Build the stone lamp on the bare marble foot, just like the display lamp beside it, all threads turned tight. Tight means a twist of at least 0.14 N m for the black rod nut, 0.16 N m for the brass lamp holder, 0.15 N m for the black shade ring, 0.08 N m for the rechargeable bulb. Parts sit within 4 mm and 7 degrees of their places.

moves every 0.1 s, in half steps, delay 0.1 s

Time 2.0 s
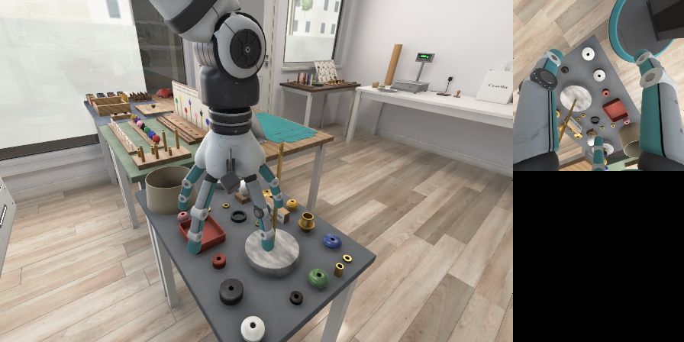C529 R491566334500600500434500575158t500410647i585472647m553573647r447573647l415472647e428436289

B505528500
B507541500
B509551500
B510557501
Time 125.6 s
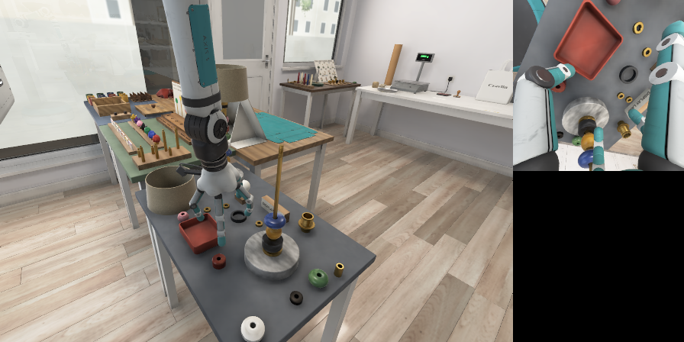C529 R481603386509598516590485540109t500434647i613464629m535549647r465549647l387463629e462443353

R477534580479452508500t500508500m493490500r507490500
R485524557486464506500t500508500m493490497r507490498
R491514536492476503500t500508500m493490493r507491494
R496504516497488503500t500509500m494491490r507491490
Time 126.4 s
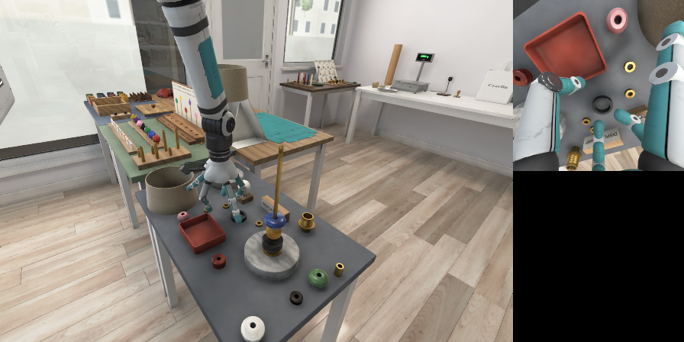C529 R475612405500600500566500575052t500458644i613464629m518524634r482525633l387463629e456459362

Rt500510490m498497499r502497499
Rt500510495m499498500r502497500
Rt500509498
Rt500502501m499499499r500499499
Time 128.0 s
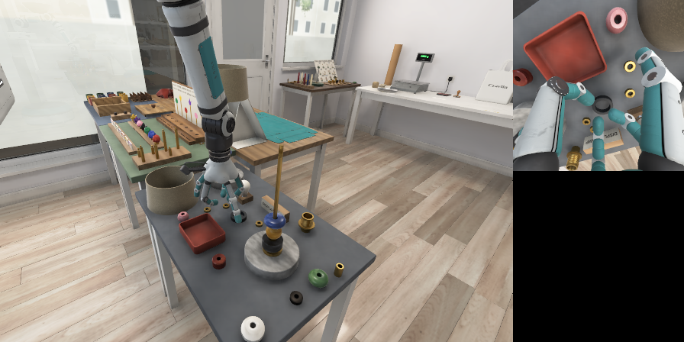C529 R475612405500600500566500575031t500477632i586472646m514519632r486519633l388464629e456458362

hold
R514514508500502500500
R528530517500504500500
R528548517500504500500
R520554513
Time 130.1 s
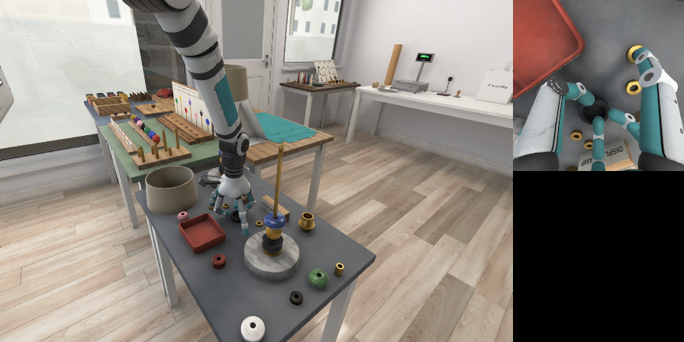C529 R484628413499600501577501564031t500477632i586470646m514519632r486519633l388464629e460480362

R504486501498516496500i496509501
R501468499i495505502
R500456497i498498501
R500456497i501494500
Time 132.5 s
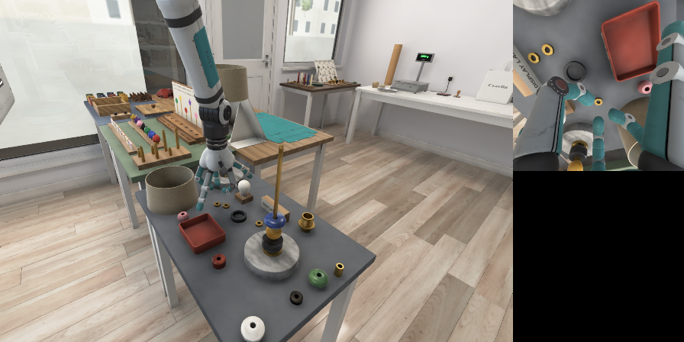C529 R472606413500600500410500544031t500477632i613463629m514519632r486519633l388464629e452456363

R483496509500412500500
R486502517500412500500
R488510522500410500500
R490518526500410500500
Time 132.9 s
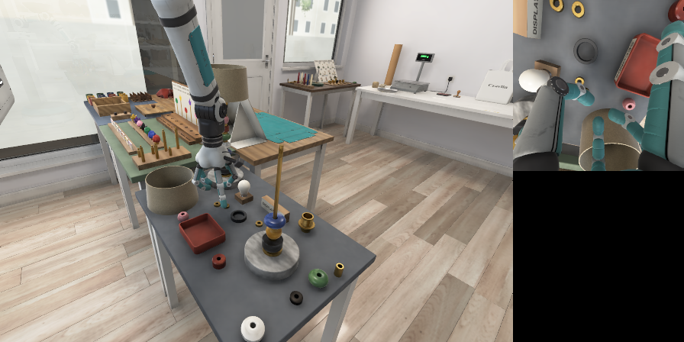C529 R469607417500600500402500478031t500477632i613463629m514519632r486519633l388464629e450458364

R493524531500412500500
R496530534500418500500
R497530533500428500500
R497524527501446501500
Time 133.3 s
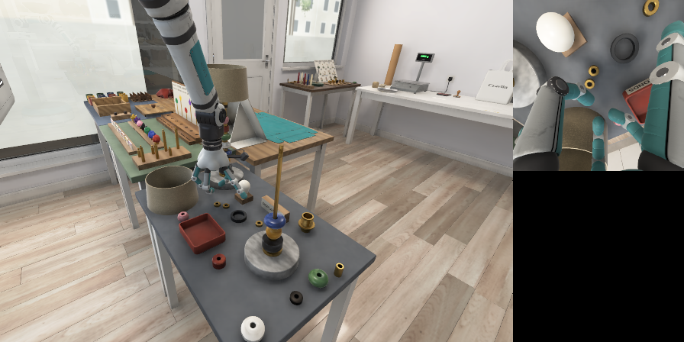C529 R467612423500600499429499430031t500477632i613463629m514519632r486519633l388464629e449465366

R499516518503464500500
R500508508501482499500
hold
hold
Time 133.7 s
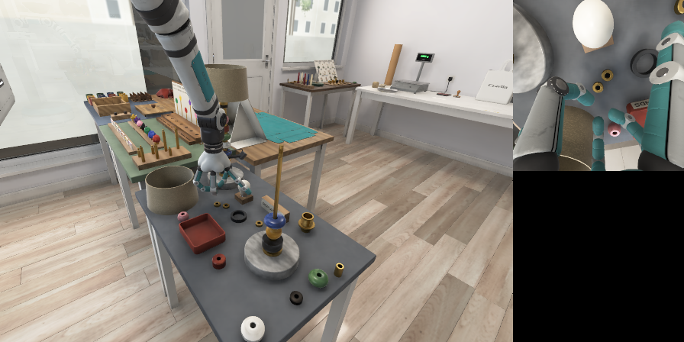C529 R467616427500600500447500415031t500477632i613463629m514519632r486519633l388464629e448472367

R500496497
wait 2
R501520499
R503542500
R503558500
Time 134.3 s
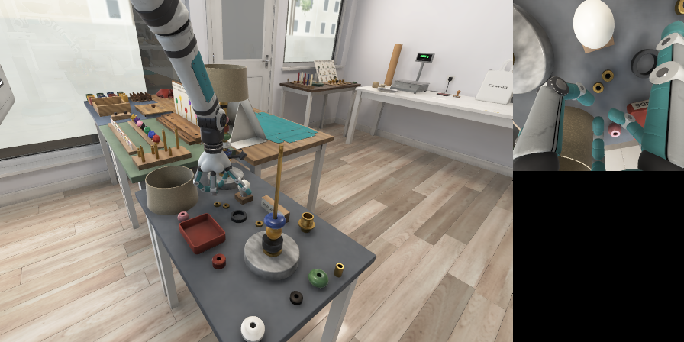C529 R467617427500600500447500415031t500477632i613463629m514519632r486519633l388464629e448474368

R503558500
R500548497
R500530497
R499520499
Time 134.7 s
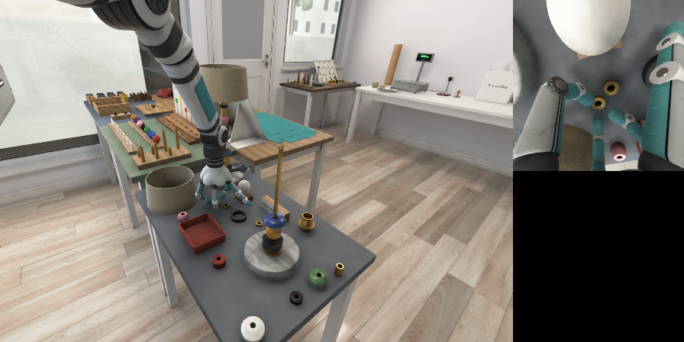C529 R468630427500600499447499415031t500477632i613463629m514519632r486519633l388464629e448487367

R499518499
R500510497
hold
hold
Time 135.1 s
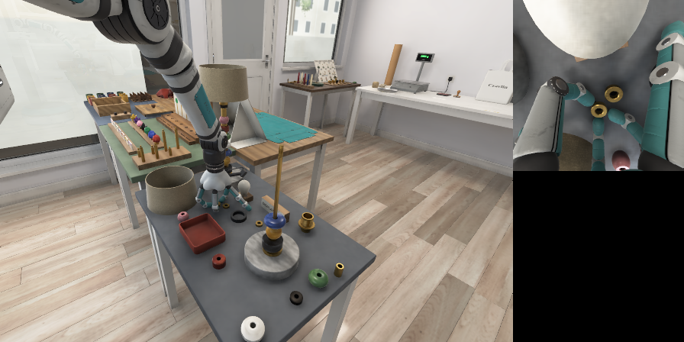C529 R468633428500600500447500415030t500477632i613463629m513519632r486519632l388464629e448491367

Rt500502501m499498501r502498501
Rt500504501m497495501r503497501
Rm498496501
Rt500504500m497496500r503496500
Rt500504500m497496500r503496500
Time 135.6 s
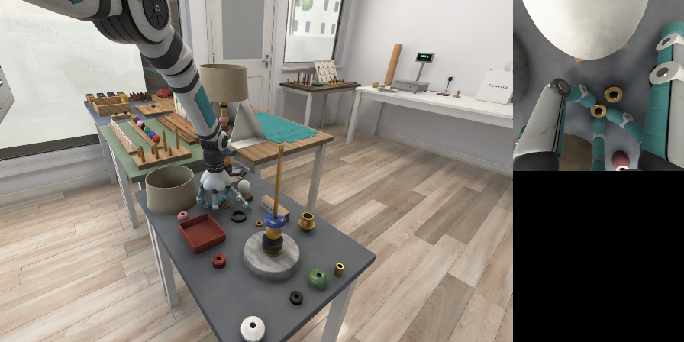C529 R468633428500600500447500415023t500481632i613463629m511516632r489516632l388464629e448491367

Rt500499500m500500501r499500500
Rt500503498i499501501m498497498r501498498l500500501
Rt500507494i496502504m496495495r504495495l502501503
Rt500510493i494502505m495493494r505493494l506502505
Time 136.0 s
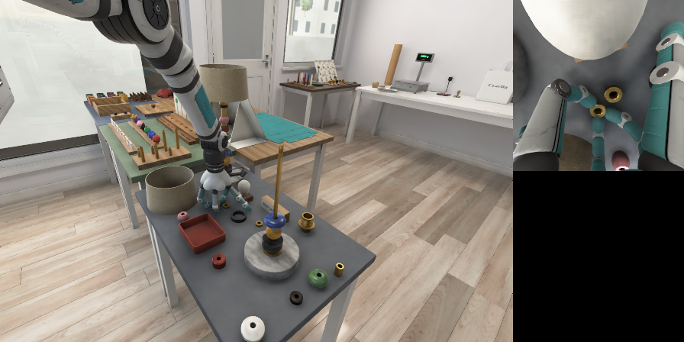C529 R468633428500600500447500415020t500482632i612464630m510514632r489514632l387463629e448491367

Rt500509494i494502505l506502505
Ri494502505r505494496l506502505
Ri494502505l506502505
hold
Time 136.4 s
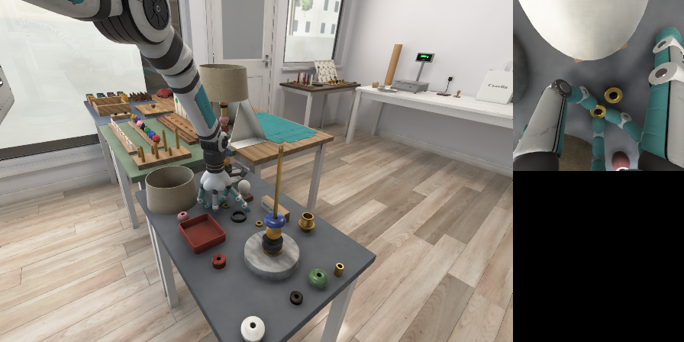C529 R468633428500600500447500415018t500483631i609465633m510514631r490514631l390465632e448491367

hold
R498486496
R498468496
R500444492499508501500i494502505m496492495l506502505
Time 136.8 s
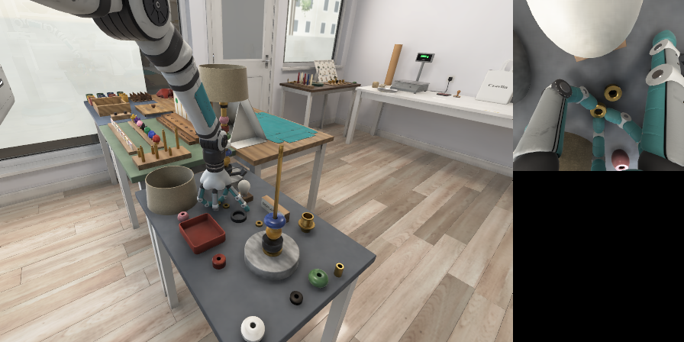C529 R468631427500600500447500415018t500483631i604466637m510514631r490514631l395466636e448487367

R502424483500520500500i494502504l506502504
R507408463500546500500l506502504
R511402444500570500500l507502504
R512398434500580500500i496501502l507502504
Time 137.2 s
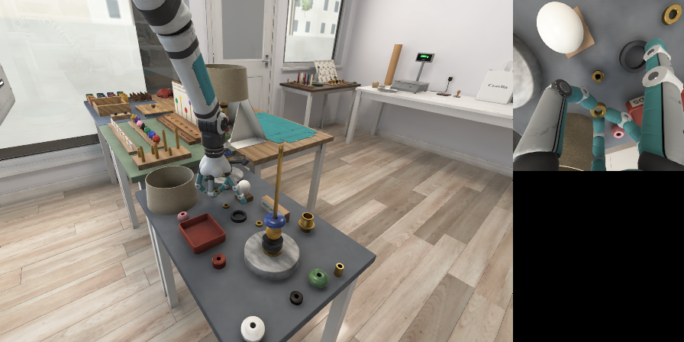C529 R469615422500600500427500431018t500483631i598468641m510514631r491514631l401468640e449472367

R513398433499582501500i495501503l507502504
R512398434499582501500
R512400434499584501500i496501502r504493495l504501502
R512400434499584501500
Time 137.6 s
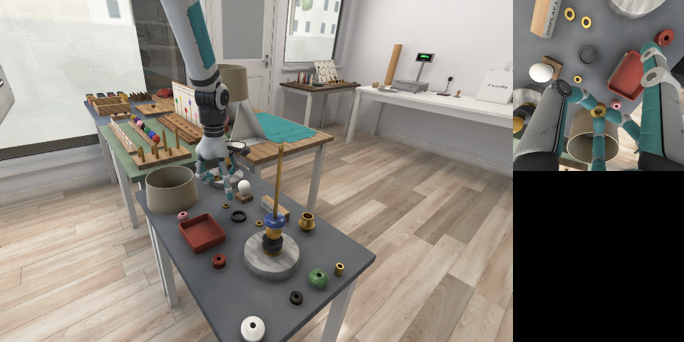C529 R472593408500600501401500486018t500483631i594469643m510514631r491514631l408470644e451446360

R515398434499584501500
R513398436497584500500i498501501l502501500
R513400436497586500500
R516404436500590500500
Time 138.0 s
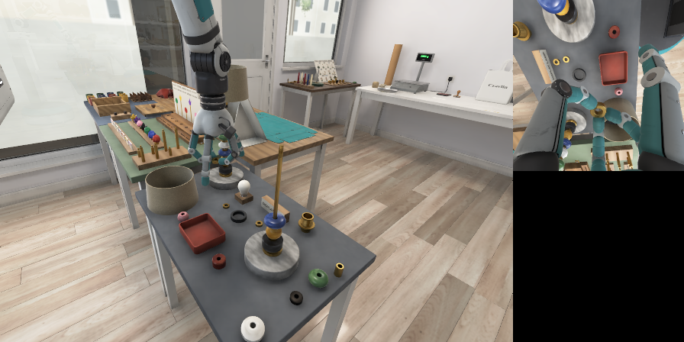C529 R474571394500600500412500548018t500483631i591470644m510514631r490513631l411471645e451425347

R522408438500594500500
R526418445499596501500
R531430452499598501500
R534444461499598501500
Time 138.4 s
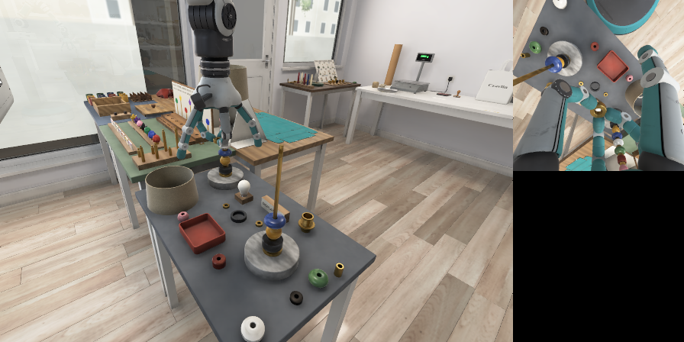C529 R480551381500600501475499597018t500483631i590471645m510514631r490513631l412471645e448407328

R537454466499598501500
R543468472499598501500
R546478477499598499500
R549484483499598499500
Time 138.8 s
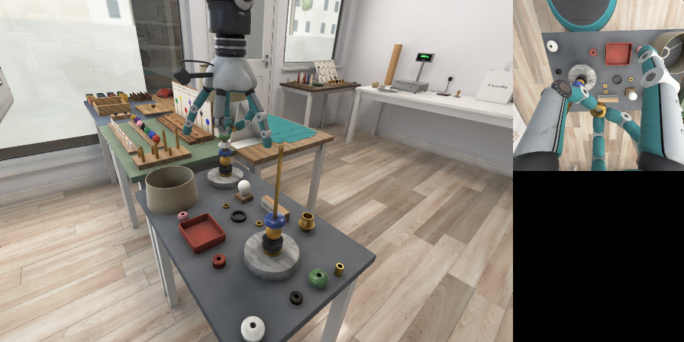C529 R488544376499600500539500592018t500483631i590471645m510514631r490513631l412471645e449404322

R550490487500598500500
R550494487500596500500
R550492487500596500500
R550492484500596500500
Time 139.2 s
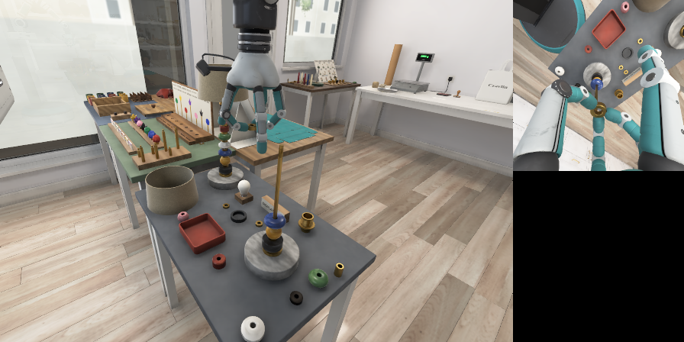C529 R499542373500600500590500543018t500483631i590471645m510514631r490513631l412471645e453405321

R550492487500596497500
R548492487500590497500
R541494489500580500500
R531496490500560500500
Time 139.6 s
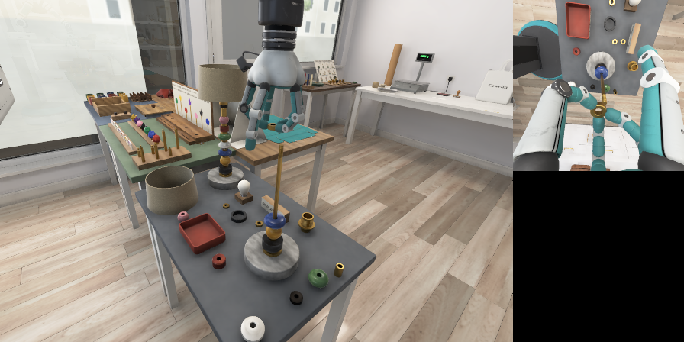C529 R510541371500600500597500474018t500483631i590471645m510514631r490513631l412471645e457407320

R521496492501538499500
R510496495501518499500
R503496497500506500500t500507496i499500500m497493495r503495496
Rt500505497m498494496r502496497l500500501
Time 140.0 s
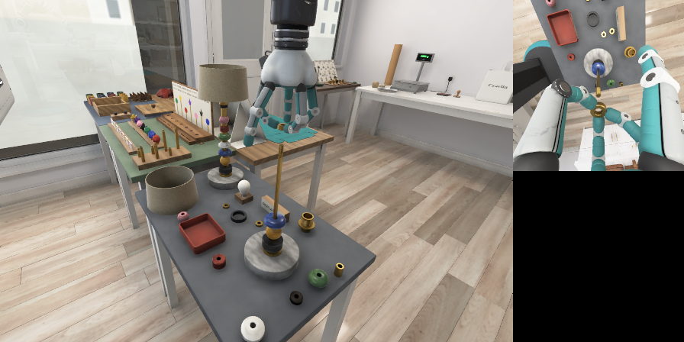C529 R514541370500600500587500451018t500483631i590471645m510514631r490513631l412471645e459408319

Ri499500500m498495497
R498502496t500505497r502497498
R498518496t500504497
R500536497m498496498
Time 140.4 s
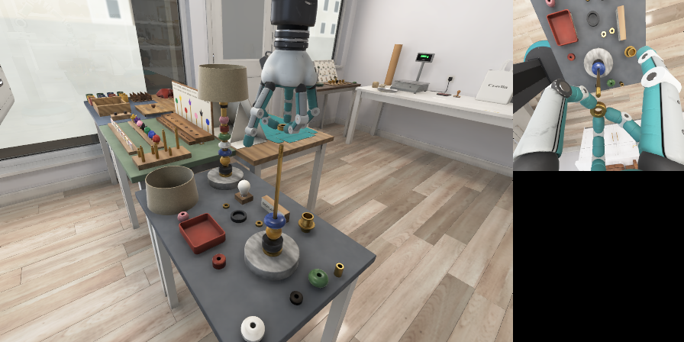C529 R514541370500600500587500451019t500482632i589471645m511514631r490514631l411471646e460408320

R501538499r501498499
R501530499t500504498
R500522497
R498518496
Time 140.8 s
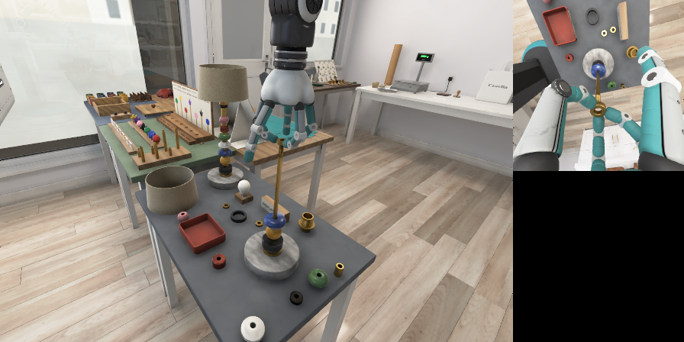C529 R514550370500600500587500451019t500482632i589471645m511514632r490514632l411471646e463412323

R498520496
R500524497
R500526497
R499524499
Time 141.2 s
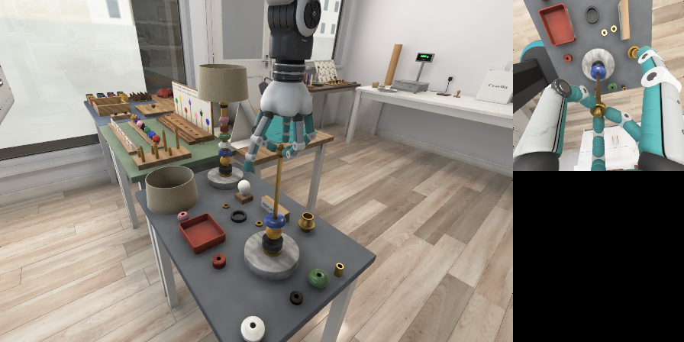C529 R514554370500600500587500451019t500482632i589471645m511514632r490514632l411471646e465414324

R499514499
hold
hold
Rt500505496r501497498
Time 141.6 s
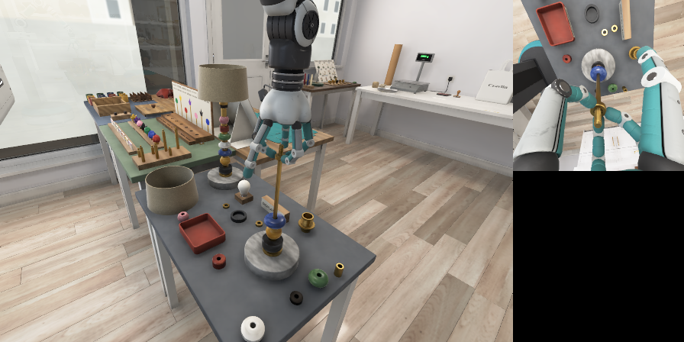C529 R514557370500600500587500451019t500482632i589471645m511514632r490514632l411471646e466416326

Rm501502500
hold
Rm503504503r502497498
Rt500504498m503504503
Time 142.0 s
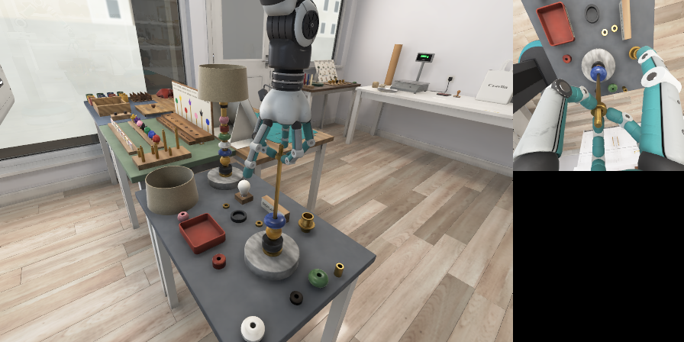C529 R514557370500600500587500451020t500483631i589471645m512516632r490514632l411471646e466416326

Rm503504503
Rm503504502r502496497
Rm503504502
hold
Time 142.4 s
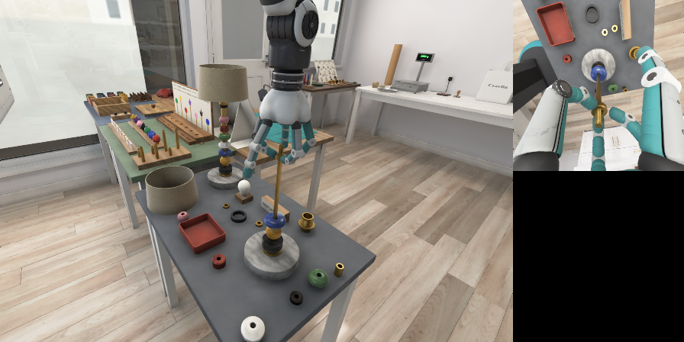C529 R514557370500600500587500451024t500483631i589471645m515521636r490514632l411471646e466416326

hold
hold
R500504497505500494500m504506504
R500508497511500488500
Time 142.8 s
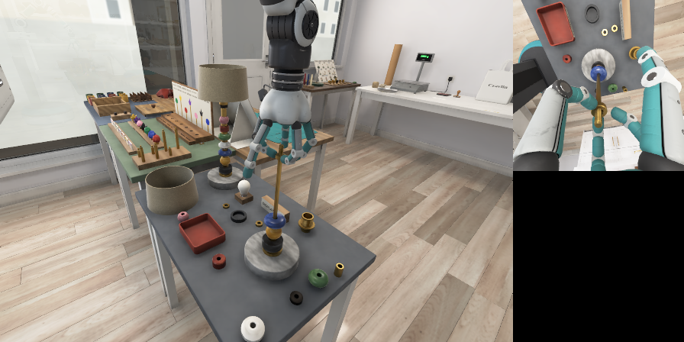C529 R514558370501600500587500451026t500483631i589471645m517523637r489514632l411471646e466416326

R500508497514500485500
R500508497515500484500
R500510497516500482500
R500510497516500482500
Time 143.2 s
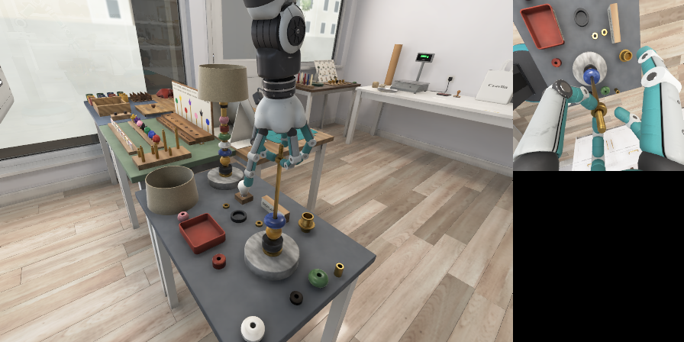C529 R514560370512599510587495451030t500483631i589471645m520528641r489513631l411471646e465414324

R500508497516500482500
R500508497516500482500
R498510496516500482500
R498510496516500482500
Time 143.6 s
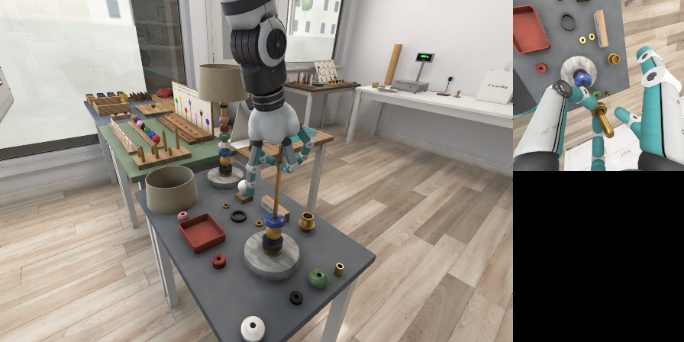C529 R514562370525594522586489450030t500483631i589471645m520528641r489513631l411471646e464413324

R500510497516500482500
R500510497518500481500
R500512497518500481500
R500518497515500484500
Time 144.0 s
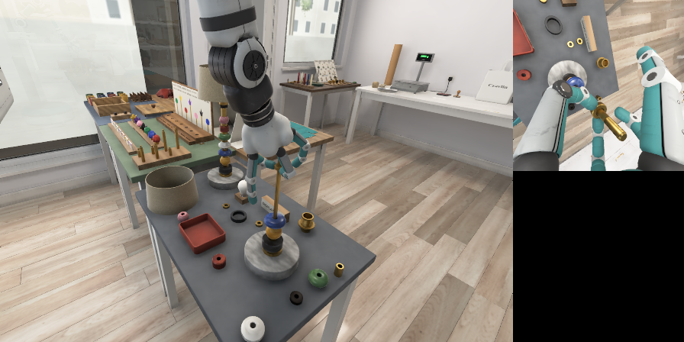C529 R515564371537586534584484448030t500484631i589471645m520528641r490514631l411471646e465414325

R500538497511500488500
R500560497507500493500
R500572497
R500576497
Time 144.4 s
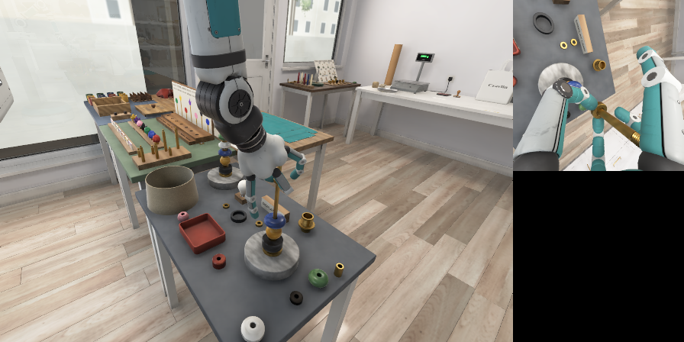C529 R515574371543581540583482447029t500484630i589471645m520528641r490514631l411471646e470422330

R500576497
R500574497
R500560497
R500544497
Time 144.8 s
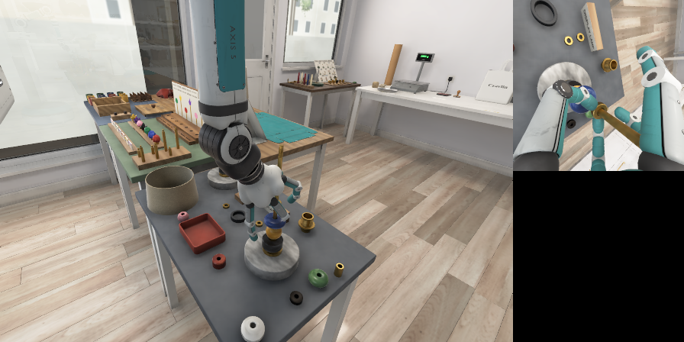C529 R515591371543581540583482447029t500484630i589471645m520528641r490514631l411471646e478437337

R500530497
R500520497
R501510499
hold
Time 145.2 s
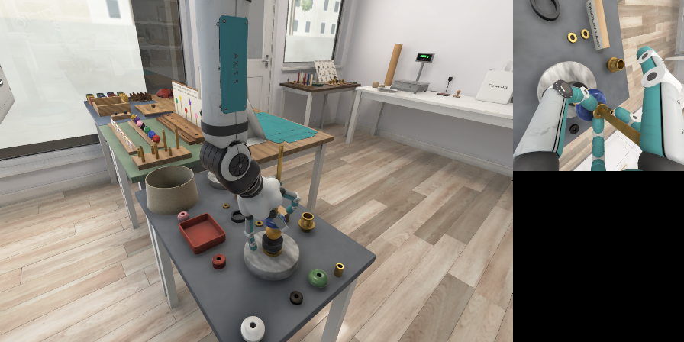C529 R515597371544581540583482447029t500484630i589471645m520528641r490514631l411471646e480445339

hold
Rt500502499r501497499
R500500497t500501500r500499500
Rt500499500r500501500
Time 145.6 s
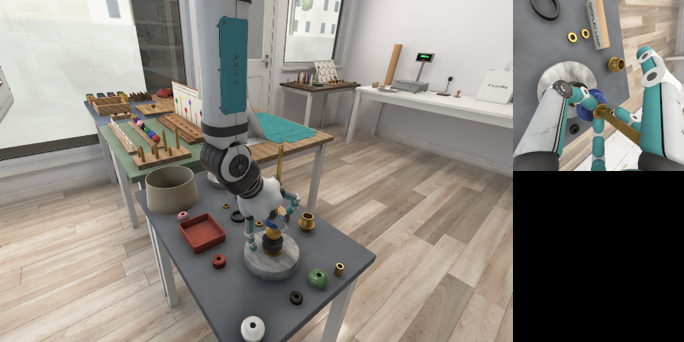C529 R515597371544581540583481447029t500484630i589471645m520528641r490514631l411471646e481445339

Rm501501501
Rt500499500m501501502r499501500
Rt500498500m501502503
Rr498501500
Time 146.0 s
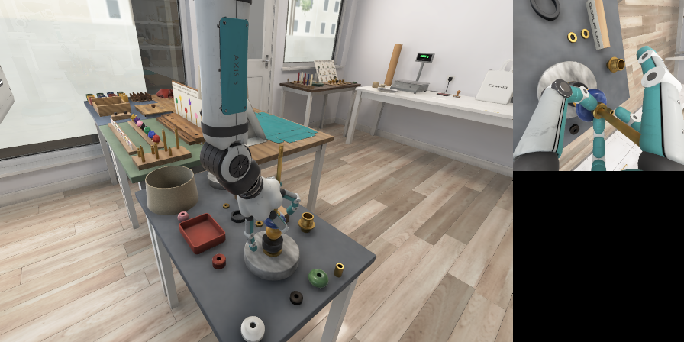C529 R515597371544581540583482447031t500483630i589471645m521529642r490515630l411471646e481445339

Rt500498501m500499500r498502501
R497498497m499498498
Rm499498497
R497496494m498498497r498501501
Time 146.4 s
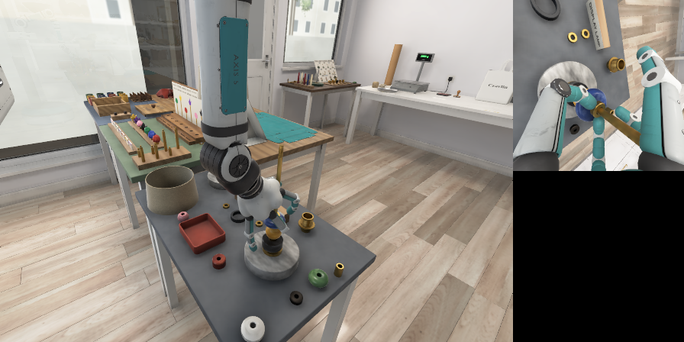C529 R514597370543581540583482447033t500481630i589471645m521529642r489516631l411471646e481445339

R485484484t500499501m499498497
R474466473m499498496r499500500
R460450463t500495501i511496494m500500497r498503501l488496493
R455444458t500493501i516495491m500501497r497505501l485495491
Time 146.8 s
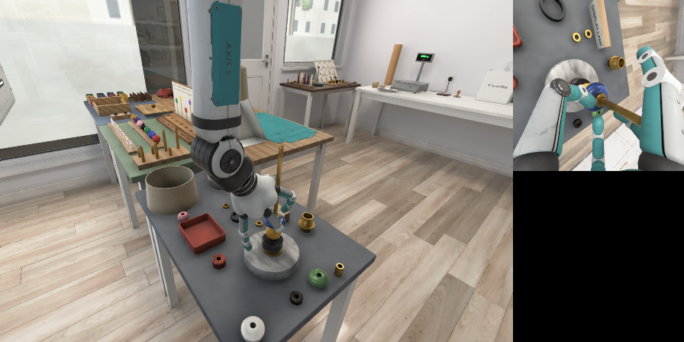C529 R510592367543581540583482447032t500480631i589471645m519526638r487516631l411471646e479441338

R462452462t500494501i517494489m500501497l485495490
R474468473i512496491m500500497l486495490
R488484486i509497493m500499497
Rm499499498l493498494
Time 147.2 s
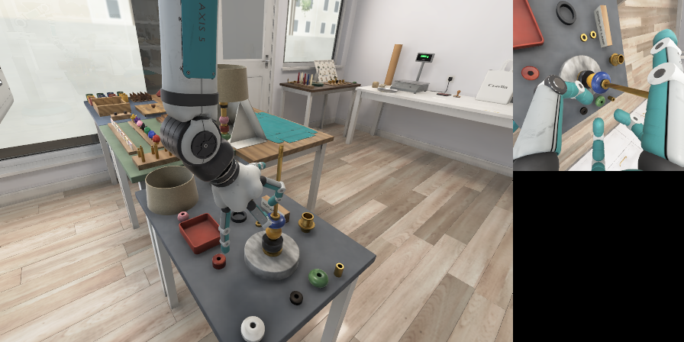C529 R503583360544581540583482447041t500474632i608465633m519526634r485521632l392465633e475431334

Ri503499497m499498499
Rm498498500
Rt500498505i506498494m495494502r505493502l494498494
Ri499500501m495494502r500500504l501500500
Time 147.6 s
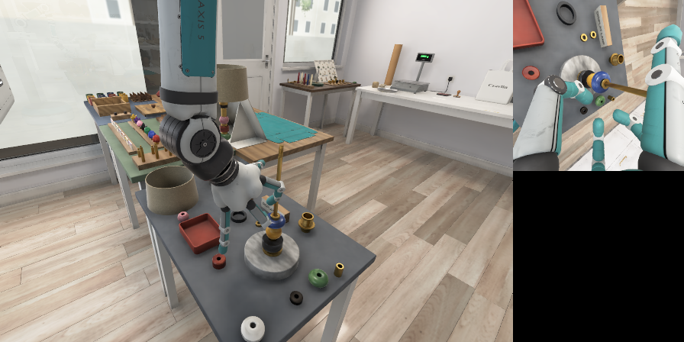C529 R503583360543581540583482447039t500473632i610464632m518524633r485521632l390464632e475431334

Rt500498504i486505511m495493502r498502505l513504510
Rt500499502m495493501r496506505
Ri483506512m497496502r496505505l517506512
Rt500499501i482506510m499499503r497505504l514504508
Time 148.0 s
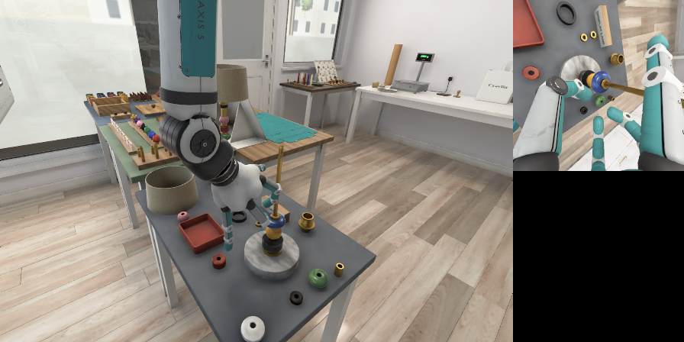C529 R503583360543581540583482447036t500471638i600468640m512517636r483523638l403469642e475431334

Rt500499501i481506509m501501504r497504504l511503505
Ri481506508m502502504r497504504l509503504
Ri480506506m502503505r497504504l508503503
Rt500500501i480507505m503503505r497504504l509503503
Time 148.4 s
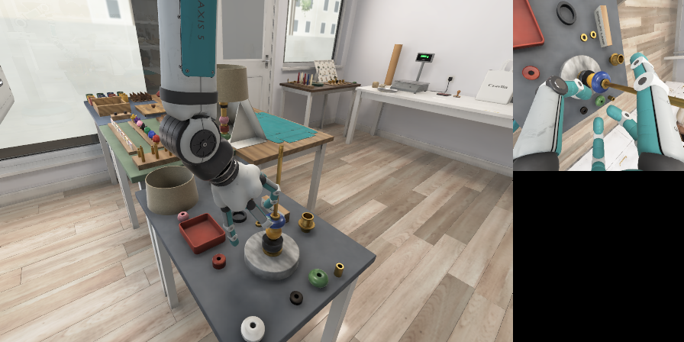C529 R503583360543581540583482447042t500470639i578475651m513518641r480528644l417473649e475431334

Rt500499502i480507503m503504504
Rt500495504i480507502m503504503r499501501l507502501
Rt500491506i482506500l506502501
R497500494499500501500i486504499l506502501
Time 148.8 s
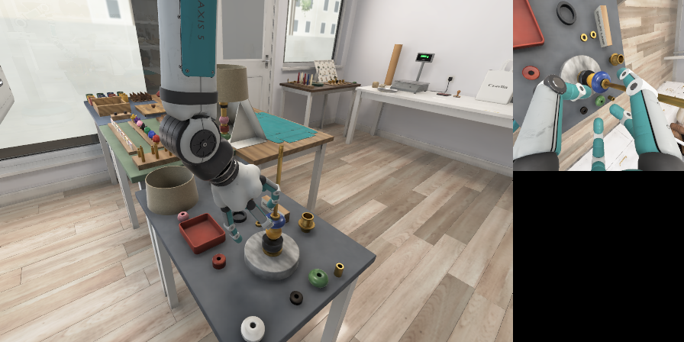C529 R503583360543581540583482447050t500467642i553483655m516522646r477531647l427476652e475431334

R492508479495502506500t500496503i490503498l506502500
R490520461492506512500i492503498l506502500
R485534437486510517500i492503498l505502500
R480544421481512523500i493502497l506502500
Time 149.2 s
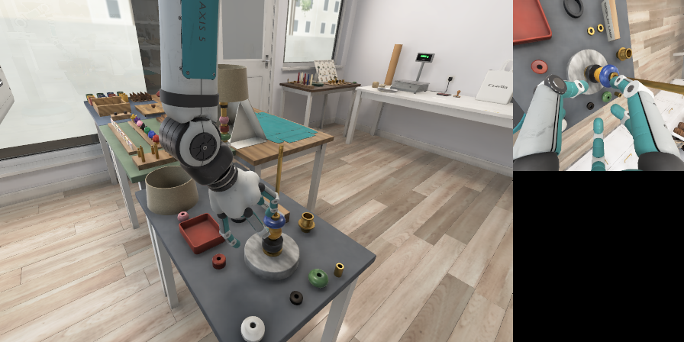C529 R501587354539585534582484445055t500461647i540487653m517523646r477531647l434479652e476431333

R477548413478516526500i494502497l506502499
R478550409478518529500i494502497l506502499
R486552413480520530500i494502497l506502499
R501552422480520530500i495502497l506502499
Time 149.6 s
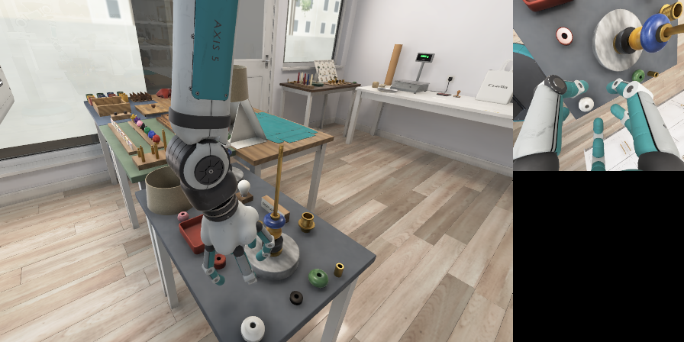C529 R496600333521597514577493436055t500461647i531490649m517523646r477531647l442481651e486438326

R522548438481520529500l506502498
R537542455485518527500l506502498
R539532473489514520500i499500499l506502498
R531520485493508513500l506502498
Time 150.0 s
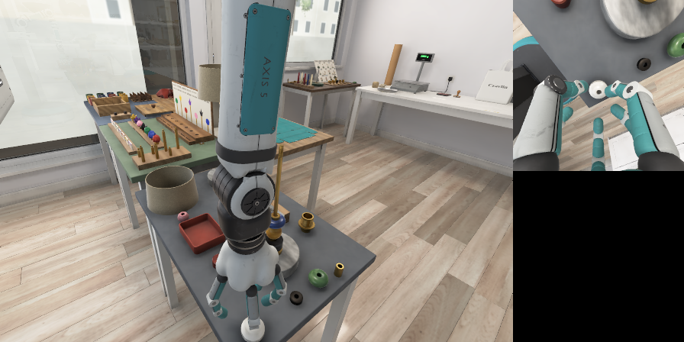C529 R501609322504600502569499428055t500461647i527492647m517523646r477531647l449484649e493444319

R517508494496504507500l505502498
hold
hold
hold
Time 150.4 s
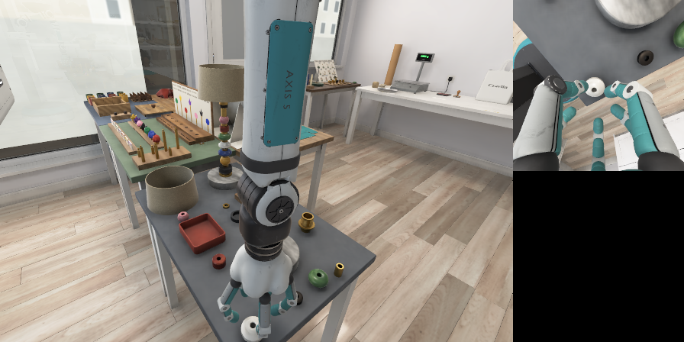C529 R504611321499600500567500426055t500461647i527491646m517523646r477531647l455486647e496447317

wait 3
R500500500
hold
hold
R499498499
hold
R499512499
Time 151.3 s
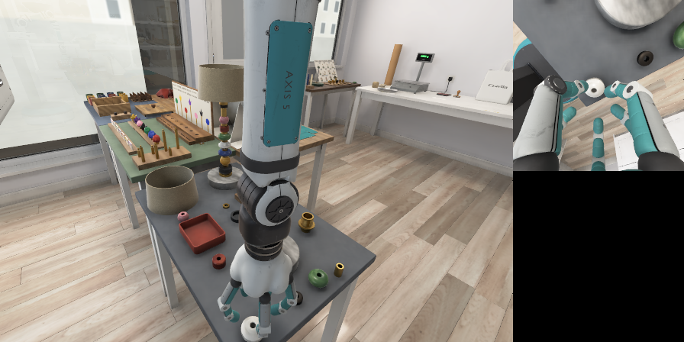C529 R504611322500600500567500426055t500461647i527491646m517523646r477531647l455486647e496447317

R499538499
R500558497
R500564497
R500556497
